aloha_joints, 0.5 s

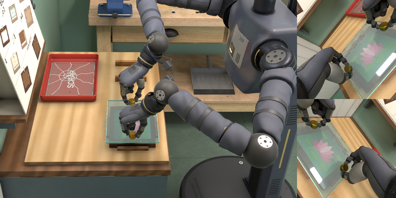R joints 99 16 -100 107 -121 72 -97, 506 55 68, 0 0 -100, 96 28 0, 7, tips 14 31 124, 17 63 125, 6 44 67, -10 40 60, -21 40 54. L joints 64 61 -58 114 69 -69 21, 532 230 68, -1 1 -100, -88 47 1, 7, tips 15 -32 124, 16 -64 125, 7 -44 64, -10 -42 57, -22 -42 51. Torso joints 586. Base. Camera 755 1414 1092, -18 -79 -59, -98 20 3
[1.113, 1.056, -1.012, 1.983, 1.198, -1.202, 0.375, 0.07, 0.015, -0.032, 0.124, 0.016, -0.064, 0.125, 0.007, -0.044, 0.064, -0.010, -0.042, 0.057, -0.022, -0.042, 0.051, 1.734, 0.273, -1.753, 1.863, -2.105, 1.257, -1.695, 0.07, 0.014, 0.031, 0.124, 0.017, 0.063, 0.125, 0.006, 0.044, 0.067, -0.010, 0.040, 0.060, -0.021, 0.040, 0.054, 0.586, 0.000, 0.000, 0.000]

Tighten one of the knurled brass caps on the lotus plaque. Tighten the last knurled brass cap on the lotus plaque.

[1.157, 0.897, -0.966, 1.556, 1.820, -1.451, -0.929, 0.01, 0.017, -0.049, 0.118, 0.017, -0.049, 0.120, 0.007, -0.045, 0.064, -0.011, -0.043, 0.056, -0.021, -0.042, 0.051, 1.701, -0.040, -1.717, 1.533, -1.914, 1.858, -0.877, 0.00, 0.018, 0.050, 0.118, 0.018, 0.047, 0.119, 0.006, 0.045, 0.064, -0.010, 0.042, 0.056, -0.021, 0.041, 0.052, 0.586, 0.000, 0.000, -0.001]
